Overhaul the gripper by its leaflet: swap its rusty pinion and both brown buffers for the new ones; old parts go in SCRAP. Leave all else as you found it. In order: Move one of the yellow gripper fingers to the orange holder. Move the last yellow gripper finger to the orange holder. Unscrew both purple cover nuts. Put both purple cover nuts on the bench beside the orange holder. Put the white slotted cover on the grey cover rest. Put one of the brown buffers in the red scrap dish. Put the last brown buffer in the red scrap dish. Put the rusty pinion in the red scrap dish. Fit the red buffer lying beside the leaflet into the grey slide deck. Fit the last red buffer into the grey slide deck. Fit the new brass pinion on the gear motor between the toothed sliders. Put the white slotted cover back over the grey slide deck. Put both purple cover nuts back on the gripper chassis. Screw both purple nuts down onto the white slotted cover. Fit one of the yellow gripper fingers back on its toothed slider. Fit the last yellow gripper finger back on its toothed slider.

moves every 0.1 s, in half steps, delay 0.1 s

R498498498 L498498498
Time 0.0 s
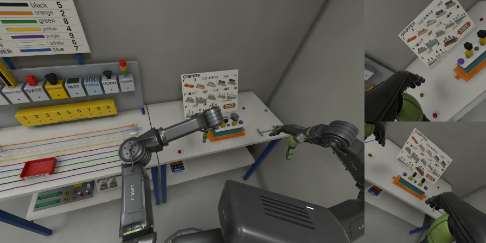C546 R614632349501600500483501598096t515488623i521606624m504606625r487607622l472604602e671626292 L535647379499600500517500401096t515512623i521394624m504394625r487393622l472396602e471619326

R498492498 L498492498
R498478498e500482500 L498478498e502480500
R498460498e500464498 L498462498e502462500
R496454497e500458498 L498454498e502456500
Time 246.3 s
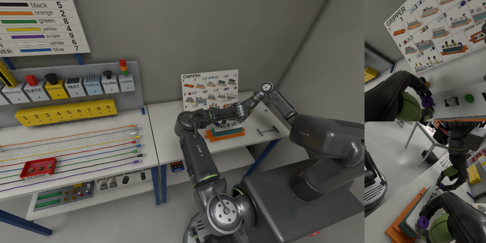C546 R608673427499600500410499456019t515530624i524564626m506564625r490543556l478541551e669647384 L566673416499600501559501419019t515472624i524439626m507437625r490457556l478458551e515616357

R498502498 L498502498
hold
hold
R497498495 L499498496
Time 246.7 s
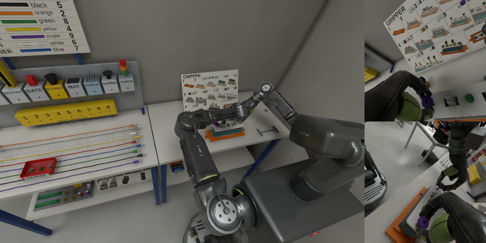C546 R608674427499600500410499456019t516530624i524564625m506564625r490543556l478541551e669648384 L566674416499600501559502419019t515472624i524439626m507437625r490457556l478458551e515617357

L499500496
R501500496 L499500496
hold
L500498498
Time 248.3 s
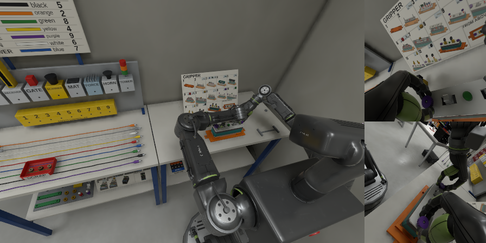C546 R608678427499600500410499456019t516529624i524564625m506564625r490543556l478541551e669649383 L566678416499600501559502419019t515472624i524439626m507437625r490457556l478458551e515619357

hold
Rt500515496i499493498
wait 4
R499498496500546498500 L496498497496546497500
R499500496503594496500 L496498497495592495500
R499500496505610497500 L495498495499608496500e412506463
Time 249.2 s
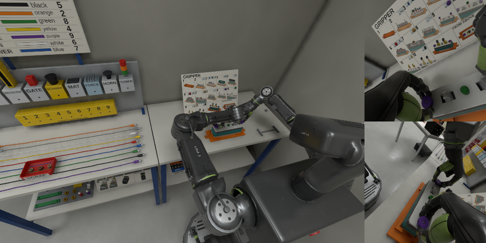C546 R608678427500600500402500478019t515530624i524564625m506564625r490543556l478541551e672650382 L566678416500600499539499408019t515472624i524439626m507438625r490457556l478458551e512619356

R498500498502606500500t501514496m500495498 L497498495500606498500t501486497m499505498
R498500498502596502500e535514471 L497498495500596498500e447498472
R500500500502584500500 L496498497503584496500
R500500500502578500500 L496498497502578498500t499488497
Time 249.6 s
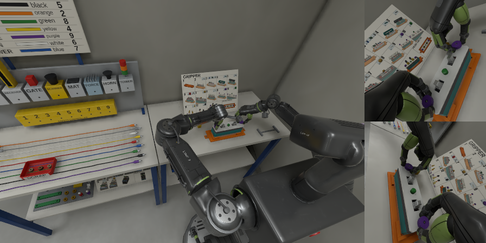C546 R608678426500600500410500544019t514530624i524563625m507564625r490543556l478541551e685653373 L566678415501600498473498404019t516471625i524438626m506437625r490457556l478458551e497619349

R500500500500578500500 L496500497500576498500
R500498500500576500500 L496500499500576498500
R500498498500576498500 L496498499500576498500
R498500498502582498500 L496498499500582498500e536568517
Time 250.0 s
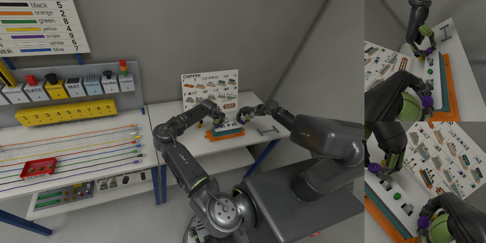C546 R608678426500600500454500589019t514530624i524563625m507564625r490543556l478541551e684656373 L566678415501600499421500439019t516471625i524438626m506437625r490457556l478458551e494625348

R498498498502588498500t502513497i499494499 L494500497500588498500
R500498498502568498500t501506498i499497499m500497499 L497500495500568498500t500494499i499505499m500503499
R500498498500532500500t500499500i500501500m500501500 L497500495500532500500t500501500i500499500m500501500
Rt500498500i500503500m500503500 Lt500503500i500497500m500498500
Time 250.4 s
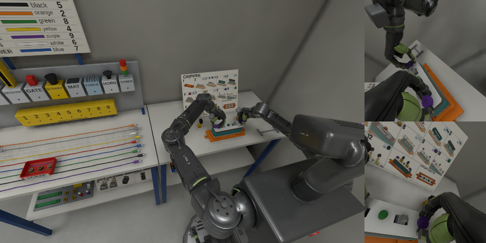C546 R608678427500600501506499600020t515529624i524564625m507564625r490543556l478541551e673659377 L566678416502600499401501488020t515472625i524437626m506437625r490457556l478458551e503635352

Rt500498500m500503500 Lt500504500i500496500m500496500
R498498498
hold
Rr500499501l500499501
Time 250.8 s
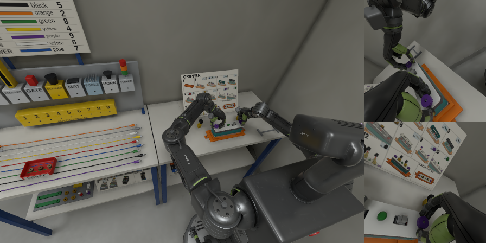C546 R608678427500600500507500600025t514527624i524567625m507567625r490543556l478541551e673659378 L566678415501600499401501489027t515475625i524433626m506433625r490457556l478458551e504635352

Ri500501500r500500503l501498503
Rr500499504l501498505 L500498498
Rr500497504l500499503 L502498498
Rr500498506l500500502
Rr500500504l500500502
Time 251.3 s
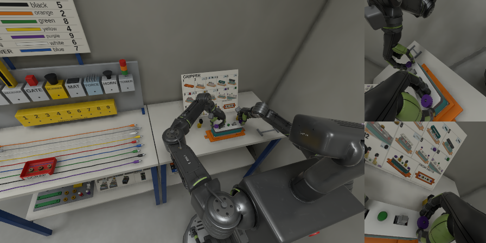C546 R608678427500600500507500600026t514527624i524567625m507567625r490541560l479539555e673659378 L566678415501600499401501488028t515475625i524433626m506433625r490457556l478458551e504635352

Rr500501504
Rr500500502
R498498498500492498500l500500502 L498496498500492500500
R498496500500460498500r500499501 L498496500500460500500
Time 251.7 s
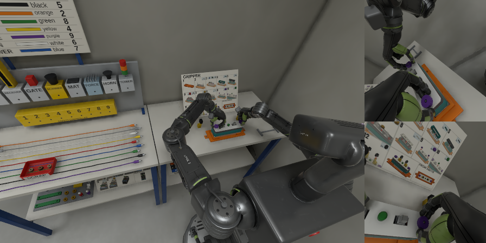C546 R608678427500600500507500600026t514527624i524567625m507567625r490541565l478539557e673659378 L566678415501600499401501488028t515475625i524433626m506433625r490457556l478458551e504635353

R498494500500428500500 L500494500500428500500i500498500m500501500r500501502l500501501
R498494498500418500500t501500500l501500501 L500492498502416500500t500499500i500499500r500503503l500501503
R500494498498418500500 L500494498500418500500i500500499m501500500r500502506l501502506
R500496498498418502500 L500498498498420500500r500500504l500500504e483490489
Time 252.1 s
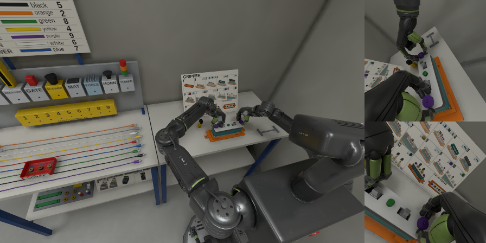C546 R607677427501600501464500593027t515526624i524567625m507567625r490540566l478539559e681657375 L566677416501600499415500447028t515476625i524432626m506433625r490458558l478459552e496632348

R500498500498416502500e523480493 L500500498498416500500r500500503l500500502e502524498
R500498500498412502500 L498498498500410500500r500500502l500500502e515530506
R498496498500404502500 L498496498500404500500r500500502
R498496498500398502500 L498496498500398502500r500500502
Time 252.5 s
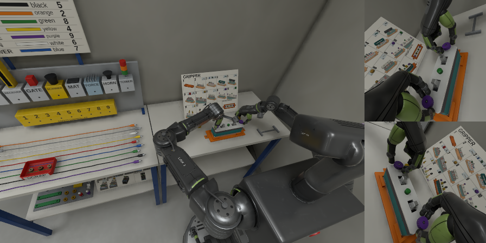C546 R608677427502600500416501554027t515526624i524567625m507567625r490540566l479539559e685653373 L566677416501600499463499407027t515475625i524433625m506433625r490459562l478460556e495634348

R498496498498394502500t500505500i500495500m499495500 L498496498498392502500t500494500i500504500m500505500r500501503l501501503
R498496498498390500500 L498498498498390502500
R497496495500406500500i499494500m500495500 L498500498498406502500t500496500i500504500m500505500
R497496495500450500500t500502500i499498500m500500499 L498498498500448502500t501499499i500505500m499500500
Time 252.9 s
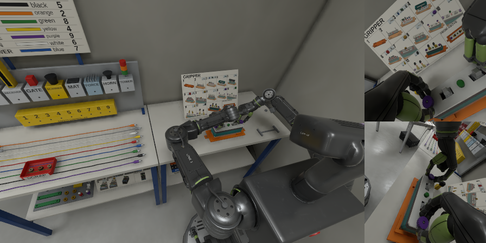C546 R608677427501600501402501478022t516528625i524565626m506565625r490540566l479539559e675650381 L566677416502600499539499408022t514473625i524435625m507436625r490460566l479461559e508634354

R499498496500502500500t500508498i499497499m500498499r500500499l500500499 L499498496500502502500m500500499e504492503
R500498498502558498500t500513496i499495498m500496498r500500497l500500497 L499498496500558502500i500505500e456492485
R500498498502596498500t500515496 L499498496500594500500t500494499i499501499m500503499
R498498498502608500500t501514496i499493498m500494498r500500497 L497498495500606498500t499489498i499503499m500505499r500499498l500499498
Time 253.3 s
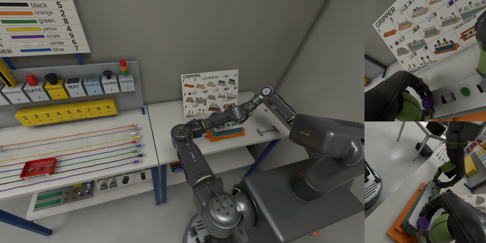C546 R608677427501600501403501475020t515529624i524564626m506564625r490540565l479539558e674650381 L566677416501600500542499409022t516474625i524439626m506435625r490460566l479461560e510634355

R498498500502604500500r500500497l501501498 L496498497500606498500t500484496i498505498m500507498r500500497l501500497e436504466
R498498500502596500500r500500497l501501498 L498498498502598498500i499508498l501500497e453488475
R498498500502590502500t503513496r500500497l501501498 L498498500502590498500t499486496r500500497l501500497
R498498500502586502500r500500497l500500498 L498498500500586498500i499508497r500500497
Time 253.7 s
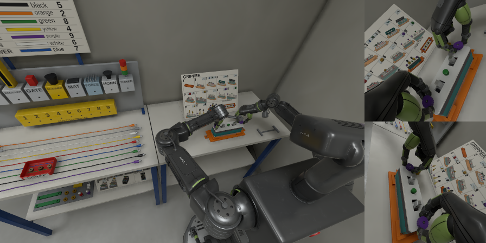C546 R608677427502600501413501550019t514529624i524563625m506563625r490540561l479540555e686652374 L566677415500600499467499405019t516471624i524437626m507436625r490460563l479461557e496633348

R498498500502584500500 L498498500500584498500l500500498
R498496500502584498500r500501498l500500498 L498500500500584498500r500500497l500500498
R498496498502586498500 L498498500500586498500
R498496498502588500500 L498498500501588496500i498507498r500499497l500499498
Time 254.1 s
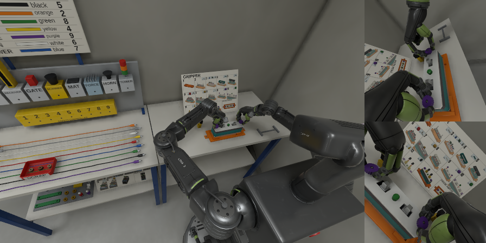C546 R608677427501600501459500591019t515529624i524563625m506563625r491540558l479540553e683654374 L566677416500600499418499443019t515471624i524438625m507436625r490460560l479461555e496635348

R498496498502572500500t501508498i499497499m500497499 L500498498501574496500t499493498i499504499m500504499r500500499l500500499e551498526
R498496498500536498500t500501500i500499500m500499500r500499500l500500501 L500498498500538498500t500499500i500501500m500501500r500500501l500500501
R498496498498494498500t500498500i500502500m500502500 L500498498500494500500t500502500i500498500m500498500
R498498498498450498500t501497500i500503500m500503500 L498498498500450500500t500503500i500497500m500496500
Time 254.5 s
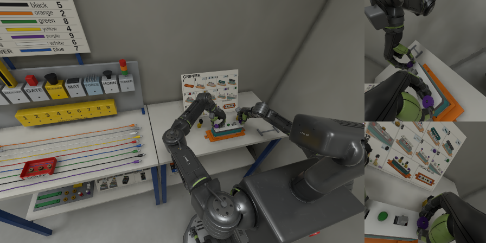C546 R607677427500600501507499600020t514528624i524563625m506564625r491540558l479540552e674657378 L566677416501600499401501488020t516472625i524437625m507436625r490460559l479460553e505636353

R500498498498422500500 L498498498500424500500
R500498498498416500500 L498496498500416500500e455474477
R500498498498418500500 L500496498500418500500
R500500498498418500500t500501500i500502500r500500502l500500502 L501498496500420500500i500498500r500500502l500500502e491500495
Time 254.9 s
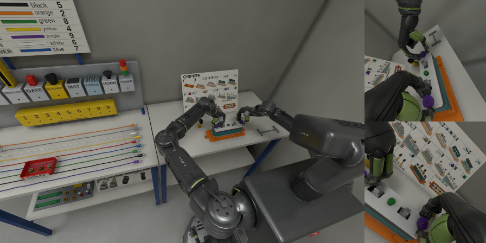C546 R607677427501600501467500594026t515525624i524566625m506567625r491540558l479540553e683654374 L566677416500600499413500450026t516475625i524434625m507433625r490460560l478460554e496633348

R500498498498414502500 L501498496498414498500t499499500l501501502e506538499
R500496498498408502500i500501500m500501500r499501505 L498498498498408498500l501501503e523546507
R498496498498402502500r500500504l500500502 L498496500500402500500r500500502
R498498498498398500500t500501500i500498500m500499500r499500506l500499505 L498498500498396502500t500498500i499502500m500501500r500500504l500500503
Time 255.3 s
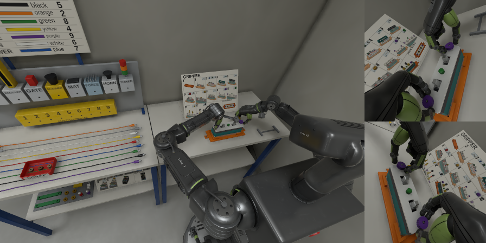C546 R608677427501600501413501549026t515526624i524568625m506567625r491540560l478540555e686652374 L566677415502600499468500405027t515474625i524433625m507433625r490460562l479461556e496637348

R498498498498392500500t500505500i500495500m500495500r500500504 L498498498498392502500t500494500i499505500m500505500e575488539
R499498496498390500500i500495500 L498500498498390502500
R499496496500418502500t500502500i500494500m500495500 L498498498500418502500t500499500i500505500m500505500
R498496498500462500500t500503499i499498499m500499499 L499498496498462502500m499501500
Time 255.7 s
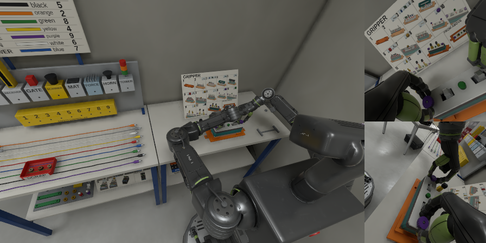C546 R608678427501600501404501473022t515528625i524565626m506565626r490540566l478539559e674649381 L566677416502600500544499410022t513473625i524436626m507436626r490460566l479461559e510637355

R498498498500520498500t501508498i499497499m500497499r500500498l501500499 L499498496498518502500t502491498i500502499m499503498e486494496
R500498498502574498500t501514496i499495498m500496497r500500497l501500497 L499498496500572502500t502486497i499503499m499505498r500500497l500500498
R500498498502600500500i499494498m500495498e575510458 L499498496502600500500t501487497m500505498l501500497
R498498498502604500500t501513497i499493498m500494498r500500497l501500497 L496498497500604498500t499487496i499504498m500505498r500500497
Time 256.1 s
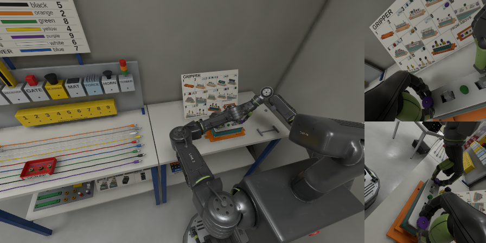C546 R608678427501600501402501481020t515529624i524564626m506564625r490540565l479539558e676650380 L566677416501600499537499407020t516472625i524437625m506436625r490460565l479461559e509637354

R498498498502600500500r500500497l501500498e545508468 L496498499500600498500t498486496i499506498m500507497r500500497l501499497e444500470
R498498500502596500500l500500498 L498498500502596498500i499507498r500500497e459490478
R498496500502592500500r500500497l500500498 L498498500502590498500t497486496r500500497l500500498
R498496500504588501500 L496498499502588498500r500500497l500500498
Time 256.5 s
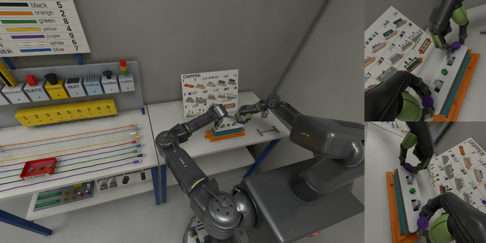C546 R608678427501600500415501553020t514529624i524563625m507564625r490540561l479539555e686651373 L566677415500600499464499407019t516471625i524437625m506436625r490460561l479460555e496636348

R498498500504586501500t503513496r500501497l500501498 L496498499500588498500l500500498
R498496498502588500500 L498498502500588498500
R498496498502590500500 L498498502501590496500t497486496r499499498l500499498
R498496498502588500500t502510497i499495498m499495498r500501499l500500499 L498498500501588496500t498489497i499505499m500506498r500499499l500499499e554500528
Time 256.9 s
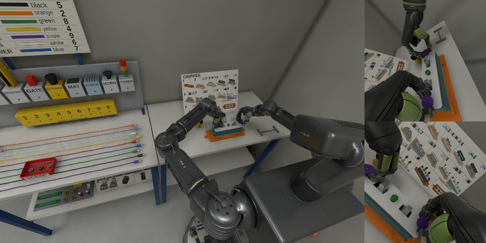C546 R608678427501600501465500594019t515529624i524563625m507563625r490540558l479540553e683653375 L566677415500600499414499448019t515471625i524437625m506436625r491460558l479460553e497638348

R498496498500558500500t501504499i499498499m500498499r499500500 L500498500502558498500t499496499i500502499m500502499
Rt500499500i500501500m500501500r500500501l500500501 L500498500502524498500t500501500i500499500m500499500r500501501l500501501
Rt500497500i500503500m501503500l500500501 Lt500503500i500497500m500497500r500501501
R498496498500500498500i500503500m500503500 Lt500503500m500496500
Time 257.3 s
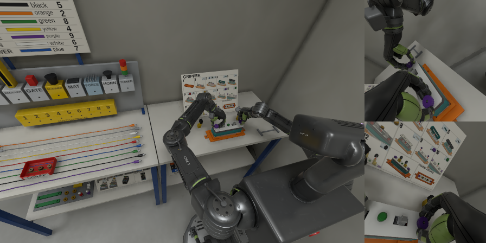C546 R608678427500600501507499600021t515528624i524564625m506564626r490541558l478540552e674656379 L566677416501600500401501489021t515472625i524436625m506436625r491460557l478460552e505638352

Lt500502500
Li500498500r500500501l501500501
R498498498500496500500 L499498496500496500500t500499500r500500502l500500503
R498498498500466500500 L499498496498464502500r500500505e473496488
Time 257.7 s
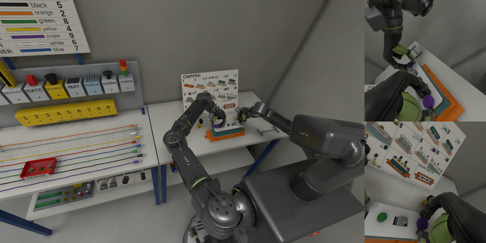C546 R607677427501600501507499600026t514526624i524567625m507567626r491541559l478540553e674656379 L566677416501600500401501489027t515475625i524434626m506433625r491461558l478461553e505638353

R498498498498430500500 L498500498498428502500l500500502
R501498496498412502500 L501498496500414502500l500500502
R501498496498412502500 L501496496500416500500r500500502
R500496498500416502500i500501500m500501500 L500496498500418500500l500500502e481490489
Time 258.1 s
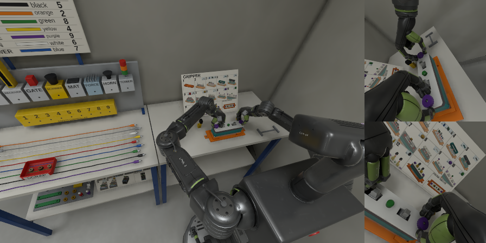C546 R607678427501600500465500594027t515525624i524567625m506567626r491541559l478540553e682654375 L566678416500600499415499448027t515474625i524432626m506432625r491461563l478461556e497636349

R500498500500412502500r500500502l501499502 L498498498500412500500r500500502e504524499
R500498500500406502500r500500504l501499504 L498498498500406500500r499499502l501500502e523548505
R498498498498402502500l500500503 L498498498500400500500l501500502
R498496498498400500500r499500504l500500503 L500496498498398502500
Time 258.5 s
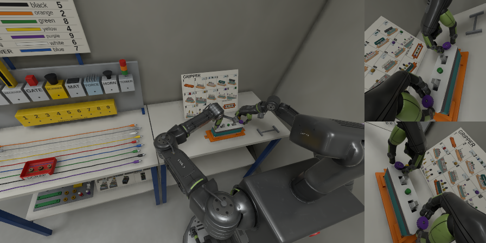C546 R608678427501600500415500552027t515525624i524568625m506568626r491541561l479539555e687651373 L566678415501600499464499407027t515474625i524432626m506432625r490460565l478461558e497640348

R498496498500398500500t500504500i500496500m500494499r499500504l500500503 L500496498498396502500t500494500i500506500m500504500e565486536
R499496496500394502500 L498498498498392502500
R497496495500406502500t500504500i500495500m500495500 L497498495499406504500t500499500i500506500m500505501
R496496497500448500500t500499500i500495500m500501500 L499498496499450504500t500497499i500502499m501500500
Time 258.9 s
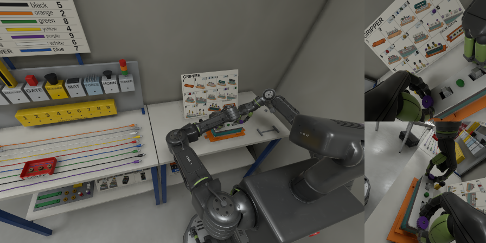C546 R608678427500600501402500478023t515527624i524565625m506564625r490541566l479539559e676649381 L566677416502600499540498408022t515472625i524436626m506435625r490460566l479461560e510639354

R498498498500502498500i499495500m500501500 L499498496498502502500t501491498i499503499m500502499r500500499l500500499
R500498498500560498500t500505499i499499499m500498499e548504477 L499498496498558500500t502486496i499505498m500504497r500500497l500500497e452494485
R500498498502596498500t501511498i499498499m500495499r500500497l500500498 L498498498500594498500t502484496i498507498m499506497
R500498498502604500500t502513497i499496498m500494498l501500497 L498498498502604498500r500500497
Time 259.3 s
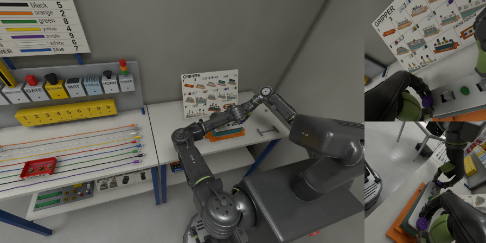C546 R607677427500600500403500475023t514526624i524563626m507564625r490541566l479539559e675649381 L566678416501600498542498409020t515471625i524437626m506435625r490460565l479461558e511639355

R500498500502602500500t502512497i499495498 L498498500502602498500t500486496m500505498r500500497l501499498
R498498500502598500500t502512497i499494498m499493497r500500497l501501498e532508474 L498498500500598498500l501499498e451490475
R498498498504592501500l501500498 L498498500500592498500r500500497l501499498
R498498498504588501500t502512497r500500497l500500498 L498498500501588496500r500499497l500500498
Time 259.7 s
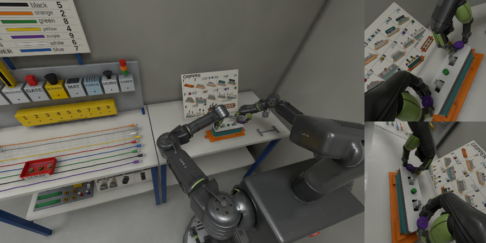C546 R607677427501600500413501548020t515529624i524563625m507563625r490541563l479540556e687650374 L566678415500600498469498405019t516470625i523437626m506436625r490460562l479460555e497639348

R498498500502588500500m500494498r500500497l500500498 L498498500501588496500
R498496500502588500500 L498498500501588496500r500499497l500500498
R498496498502588500500r500501497l500501498 L500498500501588496500
R498496498502592500500 L500498498501592496500t499487497e552494530
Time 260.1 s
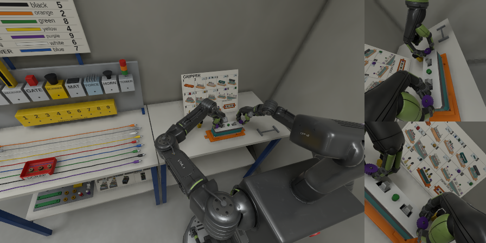C546 R607678427500600501460500592019t514529624i524563625m506563625r490540559l479540554e684652375 L566678415500600498417499444019t516470625i523437626m506436625r490459559l478460553e497640348

R498496498500568500500t501506499i499498499m500497499r500500499 L502498498503570496500t499494498i500504499m500502499
R498496498500530500500t500499500i500501500m500500499r500499501l500499501 L502498498502532498500t500501500i500499500m500499500r500500501l500500501
R498496498500484498500t500498500i500503500m500502500 L500498498500484500500t500502500i500497500m500497500
R498498498498440498500t501498500m500502500r500500501 L500498498498440502500t500502500i499496500m500496500
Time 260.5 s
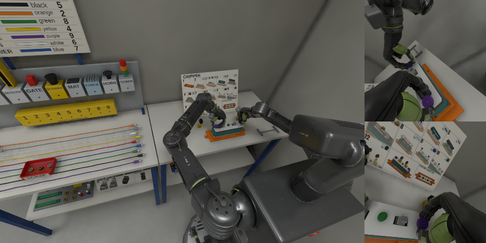C546 R607678427499600501506499600021t514528624i524563625m506563625r490541558l478540553e675655379 L566678416501600499401501488020t516472625i524437626m506436624r490459557l478459552e505639352

R500498498498416500500m500502500 L498498498500416502500i500497500m500498500e447486474
R500498498498410500500 L501496496500412500500
R500498498498412500500 L501496496500414500500m500501500e478506485
R500498498498412502500i500501500m500501500r500500502l501500502e528478490 L498498498500412500500t499501500r500500502l500500502e499520496
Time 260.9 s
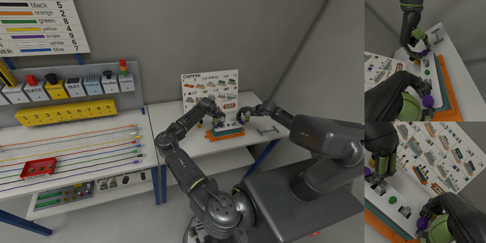C546 R607677427501600500454500589025t515525624i524566625m506566625r490540559l478540554e684652374 L566678416500600499421499439026t516474625i524433626m506433625r490459558l478459553e496636348

R500498500500410502500m500501500r500499503l501499502 L498498500500408500500m500500501
R500498498500406502500i500501500m500501500r500498503l501499503 L500496498500406500500t499500500
R498496498498402502500r500500502 L500496498500402502500r500500502l500500502
R498496498498400502500t500505500i500497500m500496500r500501504l500500504 L498498498498398502500t500494500i500506500m500505500r500501506l501502505
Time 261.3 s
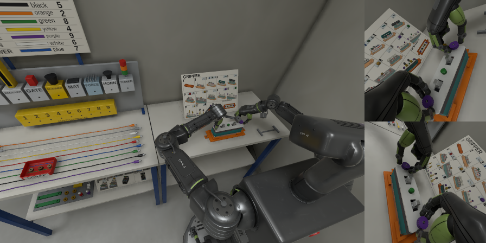C546 R608678427501600501409501541026t515526624i524567625m506567625r490539562l479539556e687649374 L566678416501600499477499403027t515474625i524432626m506433625r490459560l478459555e498638348

R496496497498394502500 L498498498498394502500
R497496495500398500500t500505500i500497500m500496500 L499500496498398502500t500497500i500506500m500505500l501501503e586494535
R497496495500434500500t500502499i500501500m500500499 L499498496500434502500t501496499i500502499m500501499
R499498496500484500500t500508498i499499500m500499499r500500499l500500499 L499498496500484502500t502491498i499503499m500504499r500500499l500499499
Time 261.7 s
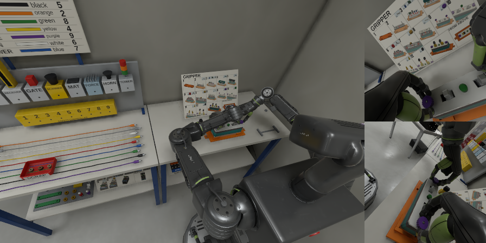C546 R607678427500600500406500466022t515527625i524565625m506564625r490540566l479539559e674647382 L566677416502600499550498414021t514473625i524437626m506436626r490460566l479461560e512638355

R499498496502544498500t501513496i499496499m500497498r500500497l501500497 L499500496498542502500t502486496i499505498m500506497r500500497l500500497
R498498498502588498500t501514496m500495498 L497498495498586500500t502484496i499506498m500507497l501500497
R498498498502604500500i499495499r500500497l501501497 L499498496500602498500r500500497l501499497
R498498498502604500500t503512497m500494499r500500497l501501497 L498498498502602498500t500486496i499507498r500500497l501499497e436502468
